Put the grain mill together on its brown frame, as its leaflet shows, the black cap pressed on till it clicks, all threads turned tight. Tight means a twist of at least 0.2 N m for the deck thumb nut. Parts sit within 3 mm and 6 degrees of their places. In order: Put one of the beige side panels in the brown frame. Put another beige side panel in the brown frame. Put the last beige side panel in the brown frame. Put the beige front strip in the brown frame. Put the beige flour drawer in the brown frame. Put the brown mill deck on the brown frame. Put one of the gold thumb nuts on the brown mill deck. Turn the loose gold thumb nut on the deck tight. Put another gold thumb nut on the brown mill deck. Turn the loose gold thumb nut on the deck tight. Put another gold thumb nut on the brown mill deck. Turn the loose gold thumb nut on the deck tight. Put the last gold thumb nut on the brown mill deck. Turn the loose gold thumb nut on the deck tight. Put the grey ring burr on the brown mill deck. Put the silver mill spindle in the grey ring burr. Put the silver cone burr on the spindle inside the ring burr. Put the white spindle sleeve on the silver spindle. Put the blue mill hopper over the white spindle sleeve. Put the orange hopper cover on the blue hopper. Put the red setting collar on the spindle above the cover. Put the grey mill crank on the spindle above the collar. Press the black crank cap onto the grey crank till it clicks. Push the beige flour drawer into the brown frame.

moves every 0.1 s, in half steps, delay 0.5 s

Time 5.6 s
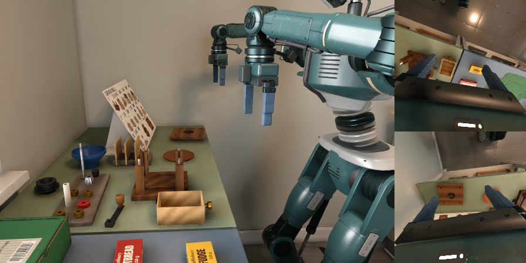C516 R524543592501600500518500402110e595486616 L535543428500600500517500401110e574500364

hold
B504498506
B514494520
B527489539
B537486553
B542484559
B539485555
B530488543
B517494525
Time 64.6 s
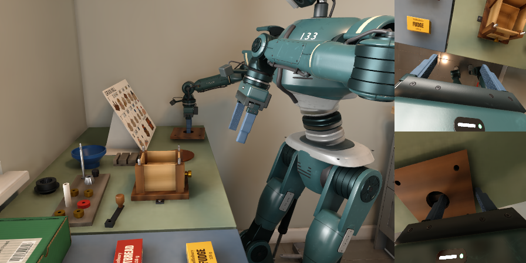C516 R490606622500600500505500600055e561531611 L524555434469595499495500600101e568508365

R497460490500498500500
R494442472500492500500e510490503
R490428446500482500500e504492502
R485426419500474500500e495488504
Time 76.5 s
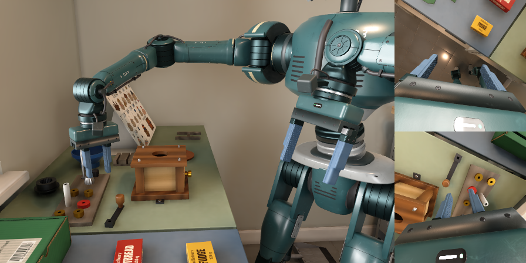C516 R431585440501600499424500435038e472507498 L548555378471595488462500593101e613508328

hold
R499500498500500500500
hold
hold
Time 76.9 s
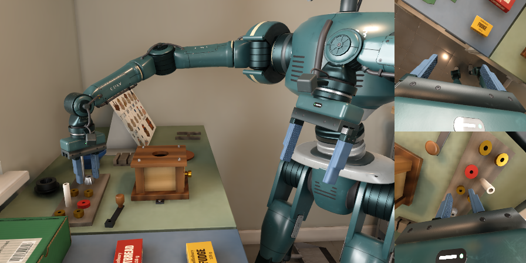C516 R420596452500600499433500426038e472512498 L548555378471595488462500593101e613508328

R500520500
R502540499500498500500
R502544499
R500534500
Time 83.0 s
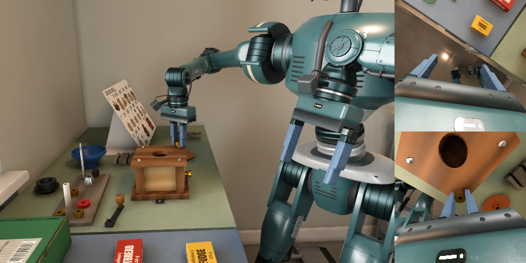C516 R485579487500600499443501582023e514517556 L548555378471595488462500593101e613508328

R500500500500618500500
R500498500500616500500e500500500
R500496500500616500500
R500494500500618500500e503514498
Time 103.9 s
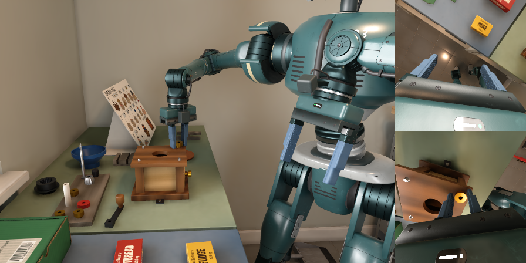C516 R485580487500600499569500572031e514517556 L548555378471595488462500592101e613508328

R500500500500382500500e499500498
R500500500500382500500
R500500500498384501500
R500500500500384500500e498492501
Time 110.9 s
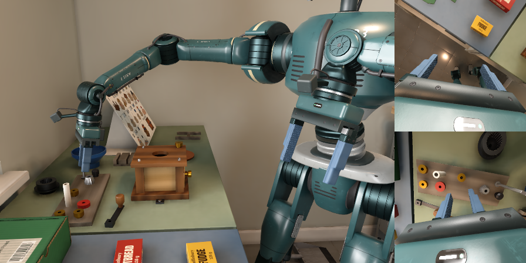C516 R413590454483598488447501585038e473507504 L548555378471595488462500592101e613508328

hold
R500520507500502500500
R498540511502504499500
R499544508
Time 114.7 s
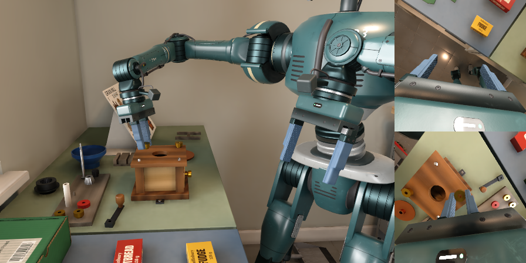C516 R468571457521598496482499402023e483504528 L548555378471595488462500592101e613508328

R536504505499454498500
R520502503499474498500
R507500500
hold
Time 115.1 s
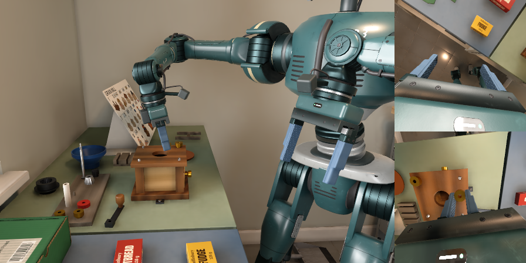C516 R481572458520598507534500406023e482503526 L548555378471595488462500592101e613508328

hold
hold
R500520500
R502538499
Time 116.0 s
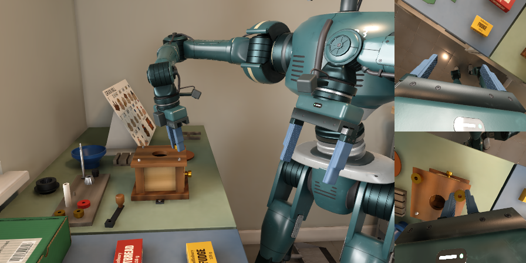C516 R486575458518598511555499416023e481504525 L548555378471595488462500593101e613508328

R500502500500584500500
R500502500500592500500
R500502500500594500500
R500502500500596500500
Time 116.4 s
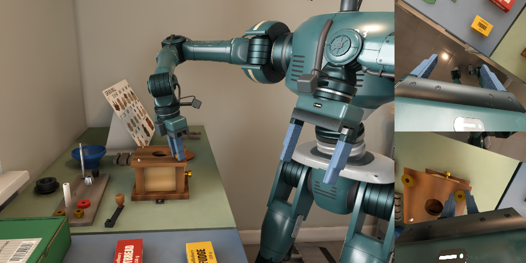C516 R486579458520598509545499411023e481505526 L548555378471595488462500593101e613508328

R500502500500596500500
R500502500500594500500
R500502500500594500500
R500502500500594500500
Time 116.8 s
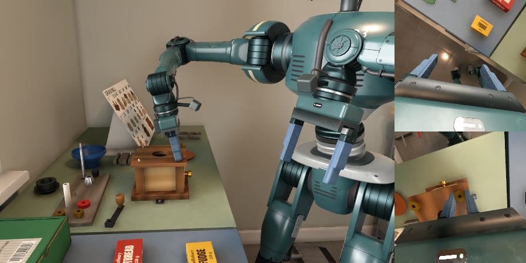C516 R486579458522598496485499401023e486506533 L548555378471595488462500593101e613508328

R500502500500594500500
R500504500500596500500
R500504500500596500500
R500502500500594500500
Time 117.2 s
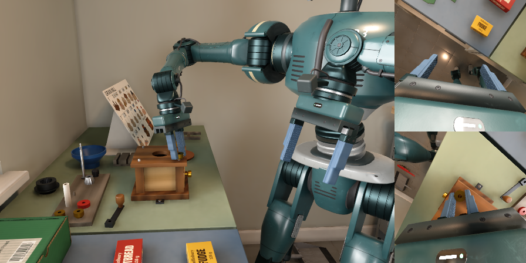C516 R486579459515597483425500434023e492507540 L548555378471595488462500592101e613508328

R500502500500594500500
R500502500500596500500
R499502498498596501500
R499502498498594501500e472498469
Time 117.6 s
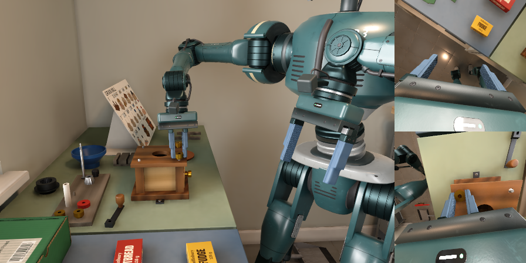C516 R486579459501597478400500497023e495507543 L548555378471595488462500592101e613508328

R499502498500594500500
R499502498500594500500
R499502498498596501500e464490452 Le499500498
R499500498498596501500
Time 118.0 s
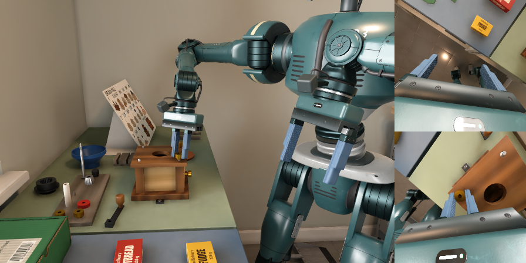C516 R487579459487598482421501562023e492508541 L548555378471595488462500592101e613508328

R497498500500596500500
R497494500500594500500
R499492498498588501500e481492464 Le499500498
R499492498498556501500
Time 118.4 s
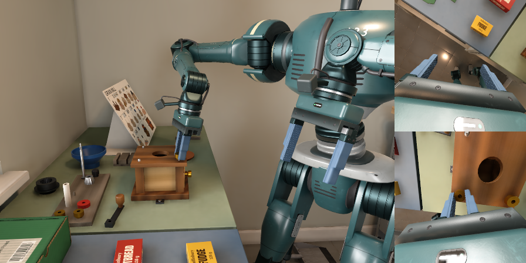C516 R487579459479598495478501598023e485507532 L548555378471595488462500593101e613507328

R499492498501522502500
hold
hold
R497492500500452500510
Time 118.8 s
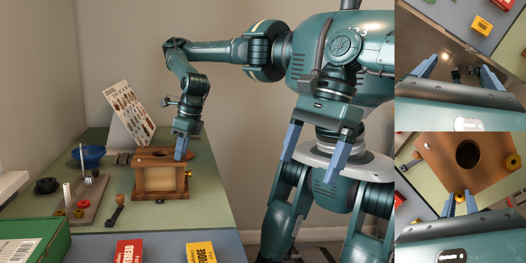C516 R487579458481598509546500589023e480506523 L548555378471595488462500593101e613507328

R498492501500404500508
R501496502499384496500
R501504502500384493500
R501504502501386492500
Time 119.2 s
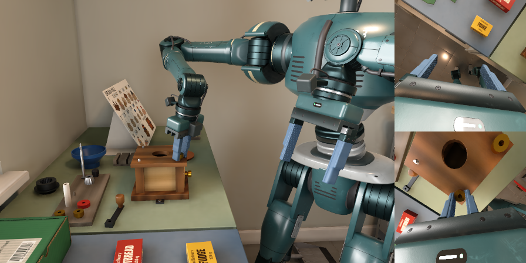C516 R487579458483598513560500580023e479505522 L548555378471595488462500593101e613507328

R501504502504386492500
R500502500507384492500
R500502500507382492500
R500502500508380494500
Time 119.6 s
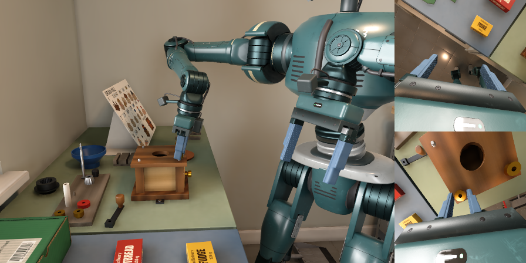C516 R486578458481598499499501600031e485507532 L548555378471595488462500593101e613507328

R500502500510380497500e489494488
R500502500510380500500
R500502500510380500500
R500502500510380503500e483492477 Le499500498
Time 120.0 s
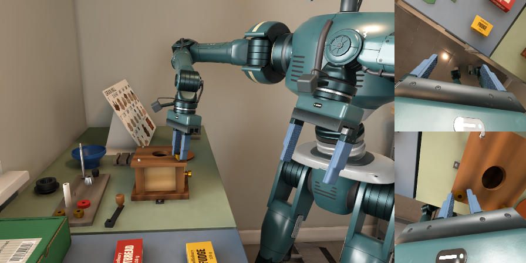C516 R486579459493599489418501558031e489507537 L548555378471595488462500592101e613507328

R500502500509380506500
R500500500505382506500
R500502500501382502500
R500500500500382500500
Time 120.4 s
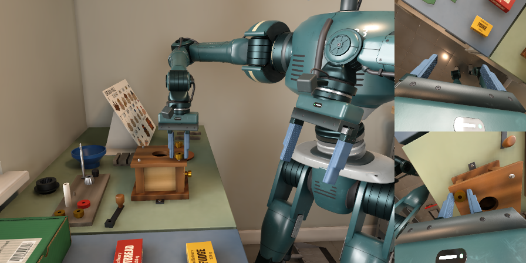C516 R486579459501600493401500485031e487507534 L548555378471595488462500592101e613507328

R500500500500380500500
R500500500500380500500e499494498 Le499500498
R500500500500380500500
R499498498500380500500
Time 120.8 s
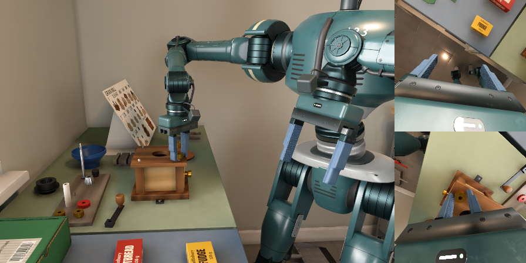C516 R486580459500600499457499410031e485506532 L548555378471595488462500593101e613507328

R500500500501380502500
R500500500500382500500
R500500500500384500500
R498500501500420500500
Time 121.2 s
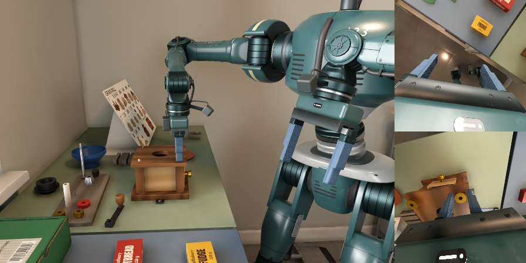C516 R486580458501600499542499409031e485505531 L548555378471595488462500592101e613507328

R500500500500466500500
R500500500
hold
R500500500500502500484
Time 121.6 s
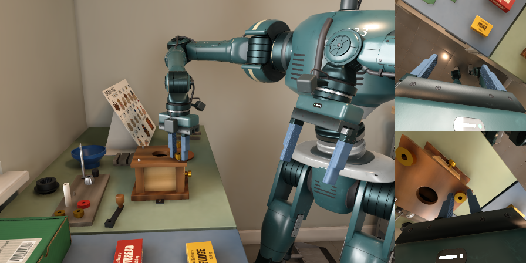C516 R486580458501600499596499473031e485505531 L548555378471595488462500593101e613507328

R500500500500512500500
R500500500501528502500
R498500501501562502500
R498500501500596500500
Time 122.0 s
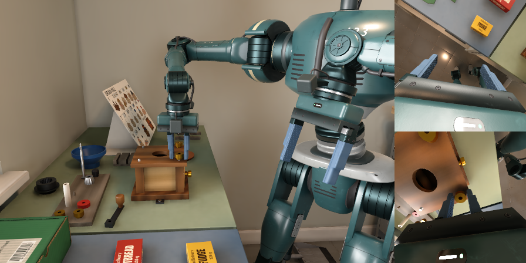C516 R486580459501600499599499488031e485506531 L548555378471595488462500592101e613507328

R498500501498614501500
R497500500498620501500
R497500500500620500500
R498500501500620500500
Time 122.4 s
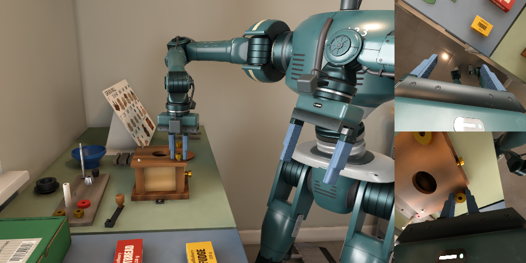C516 R487580459501600499594499466024e485506531 L548555378471595488462500592101e613507328

R498500501500620500500e498498501
R498500501500620500500
R498500501500620500500
R498500501500620500500
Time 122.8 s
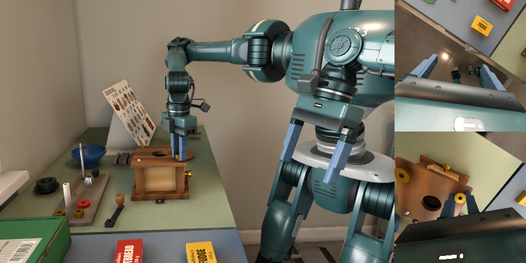C516 R487580459500600499546499411024e485507532 L548555378471595488462500592101e613507328

R498500501500620500500
R498500501500620500500e497496500
R498500501500620500500
R498500501500620500500
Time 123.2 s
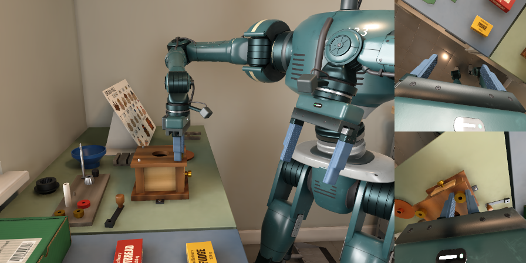C516 R487580458501600499452500413024e485507532 L548555378471595488462500593101e613507328

R498500501500620500500
R498500501500620500500
R498500501500620500500
R498500501500620500500
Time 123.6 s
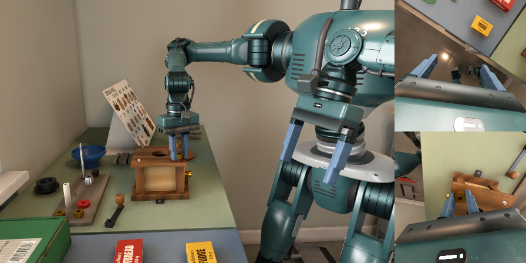C516 R486580458501600499404500471024e485506531 L548555378471595488462500593101e613507328

R498500501500620500500e497496500
R498500501500620500500
R498500501500620500500
R498500501500620500500
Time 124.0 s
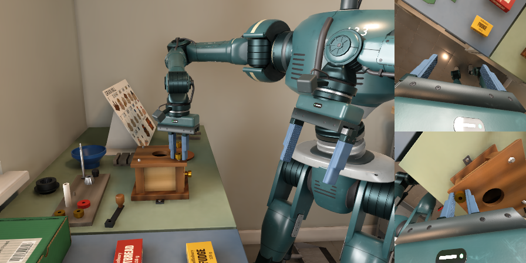C516 R486580458501600499423501563024e485507532 L548555378471595488462500593101e613507328

R500500500500620500500
R500500500500620500500
R500500500500620500500
R500500500500616500500e497496500
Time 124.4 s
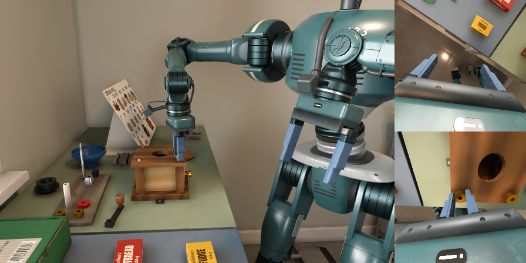C516 R486580459501600499488501599024e485507532 L548555378471595488462500593101e613507328

R500500500500580500500
R500500500500534500500
hold
hold
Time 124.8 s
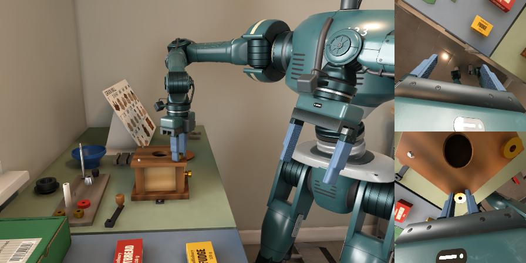C516 R486580459500600499576500564024e485508532 L548555378471595488462500593101e613507328

R498500501500452500510
R498500501500402500507
R500500500501380502500
R500500500501378502500
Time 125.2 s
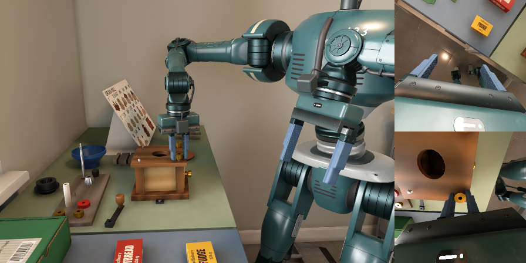C516 R486580459500600499594500533024e485507532 L548555378471595488462500593101e613507328

R500500500500378500500
R500500500500380500500
R500500500500380500500e496494498
R500500500500378500500
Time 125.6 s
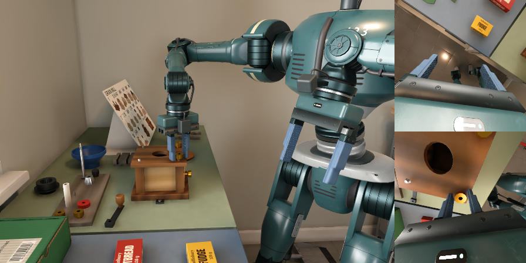C516 R486580459500600499570500571031e485507532 L548555378471595488462500593101e613507328

R499498498500378500500
R500500500500380500500
R500500500500380500500
R500500500500378500500
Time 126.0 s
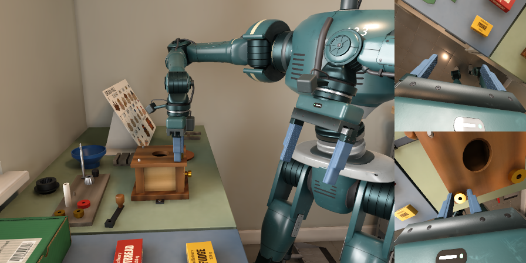C516 R486580459500600499479501598031e485507532 L548555378471595488462500593101e613507328

R500500500501378502500
R500500500501380502500e496494498
R500500500500380500500
R500500500500378500500
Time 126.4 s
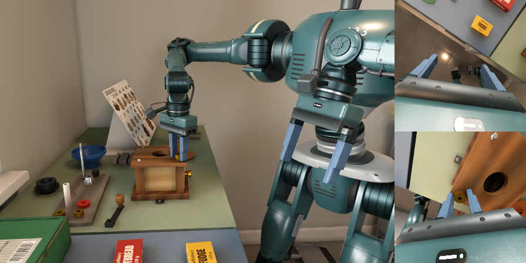C516 R486580459500600499416501555031e485507532 L548555378471595488462500593101e613507328

R501500502502378499500
R500500500502380499500
R500500500500380500500
R500500500500378500500
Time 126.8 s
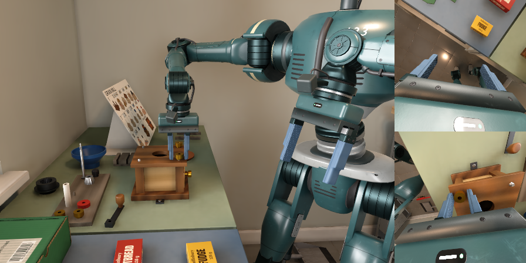C516 R486580459500600499409499460031e485506532 L548555378471595488462500593101e613507328

R500500500500378500500e496494498
R500500500500380500500
R500500500500380500500
R500500500501378502500
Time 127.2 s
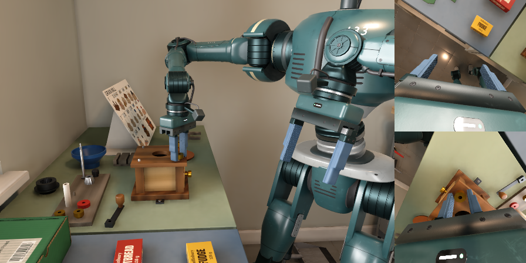C516 R486580459500600499463500407031e485507532 L548555378471595488462500593101e613507328

R500500500501378502500
R500500500500386500500
R500500500500428500500
hold
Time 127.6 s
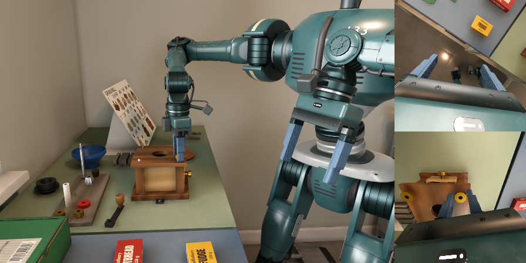C516 R486580459500600499549499413031e485506532 L548555378471595488462500593101e613507328

hold
R500500500500500500500
hold
hold
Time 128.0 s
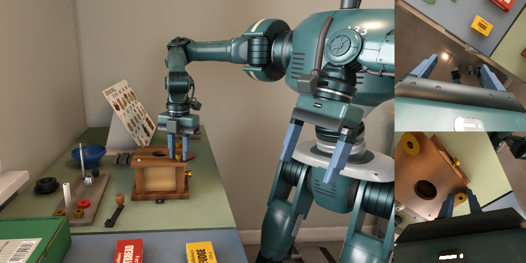C516 R486580459500600499597500477031e485506532 L548555378471595488462500593101e613507328

R500500500500516500483
R500500500500534500500
R500500500500568500500
R497500500500600500500e496496498
R497500500500616500500
R497500500500618500500
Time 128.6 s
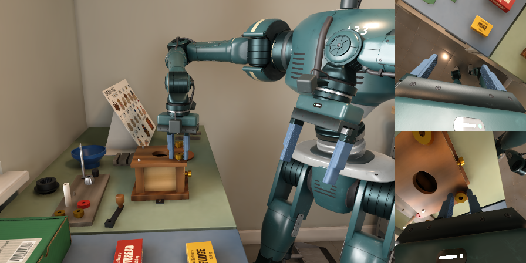C516 R486580459500600499597500478031e485506532 L548555378471595488462500593101e613507328

R497500500500618500500
R497500500500618500500
R497500500498618501500
R497500500498620501500
